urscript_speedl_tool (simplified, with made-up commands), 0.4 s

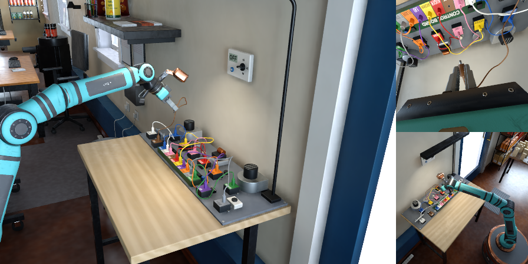R -100 517 1559, 59 76 27, -42 0 91, 13. Camera 802, 1 38 93, 100 -2 0

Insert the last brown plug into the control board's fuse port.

speedl(in_tool([0.107, -0.013, 0.180, 0.06, -0.69, 0.05]), a=5)
rq_move(255)
